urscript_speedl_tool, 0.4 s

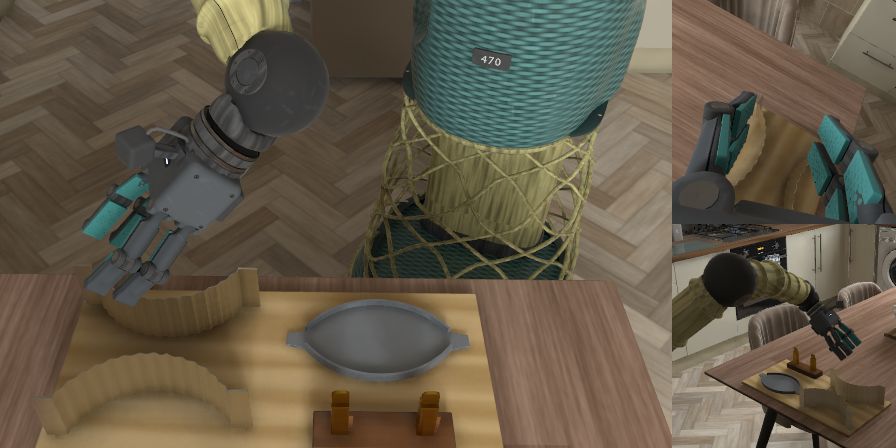R -201 491 469, -68 71 -19, -27 1 96, 64. Camera 710, 1 69 72, 100 -2 0

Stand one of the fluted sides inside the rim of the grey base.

speedl(in_tool([0.007, -0.004, 0.013, 0.00, -0.03, 0.00]), a=5)
rq_move(119)
